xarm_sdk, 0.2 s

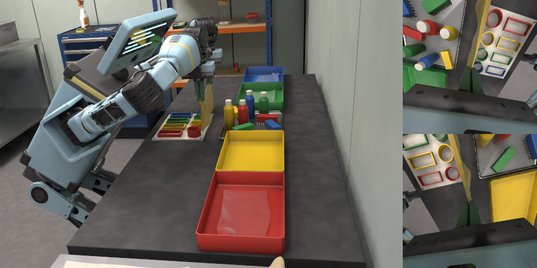R 488 -100 182, 1 0 -100, 100 -3 1, 3. L 494 102 182, 0 1 -100, -100 3 0, 2. Base. Camera 714 -1419 618, -16 90 -39, 99 14 -8
right.set_servo_cartesian([488.0, -100.2, 182.2, 179.3, -0.1, 88.5])
right.set_gripper_position(23)
left.set_servo_cartesian([493.7, 101.7, 181.6, -179.9, 0.5, -91.5])
left.set_gripper_position(19)
base.move(0.0, 0.0, 0.0)

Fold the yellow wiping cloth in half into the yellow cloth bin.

right.set_servo_cartesian([487.8, -100.0, 182.1, 179.3, 0.0, 88.5])
right.set_gripper_position(45)
left.set_servo_cartesian([493.7, 102.2, 181.6, -179.9, 0.6, -91.5])
left.set_gripper_position(0)
base.move(-0.9, -34.5, 0.1)
